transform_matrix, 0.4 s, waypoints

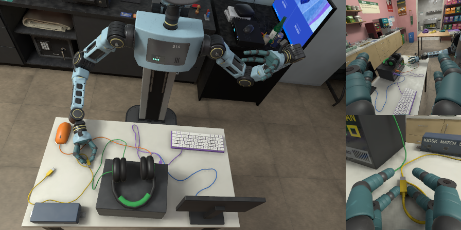R 553 -331 28, 89 36 -28, 38 -93 0, 29, tips 19 -22 131, 19 23 131, -19 12 130, -19 -12 130. L 295 343 483, 40 -91 -7, -91 -39 -14, 112, tips 19 66 131, 19 -66 131, -19 -66 131, -19 66 131. Base. Camera 982 -114 1084, -56 15 -82, 2 99 17
right matrix: 0.255 0.376 0.891 0.553 0.108 -0.927 0.360 -0.331 0.961 0.004 -0.277 0.028; gripper: 0.029; thumb: 0.019 -0.022 0.131; index: 0.019 0.023 0.131; middle: -0.019 0.012 0.130; ring: -0.019 -0.012 0.130
left matrix: -0.104 -0.911 0.398 0.295 -0.120 -0.386 -0.915 0.343 0.987 -0.143 -0.069 0.483; gripper: 0.112; thumb: 0.019 0.066 0.131; index: 0.019 -0.066 0.131; middle: -0.019 -0.066 0.131; ring: -0.019 0.066 0.131
base: 0.000 0.000 0.000

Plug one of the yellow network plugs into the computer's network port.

right matrix: 0.255 0.376 0.891 0.547 0.108 -0.927 0.360 -0.334 0.961 0.004 -0.277 0.073; middle: -0.019 -0.005 0.122; ring: -0.019 0.005 0.122
left matrix: -0.105 -0.911 0.398 0.295 -0.121 -0.386 -0.915 0.343 0.987 -0.144 -0.069 0.483
